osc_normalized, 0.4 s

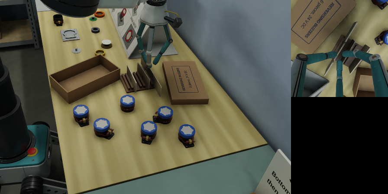R 551 -116 75, 0 0 -100, -99 -17 0, 16, tips 0 -14 200, 13 7 200, -13 7 200. Base. Camera 370 -902 624, 16 74 -66, 98 -16 6

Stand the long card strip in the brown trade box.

[0.003, -0.005, -0.102, 0.000, 0.000, 0.000, 0.82, 0.000, 0.000, 0.000, 0.000, 0.000, 0.000, 0.000, 0.000, 0.000, 0.000, 0.000, 0.000]
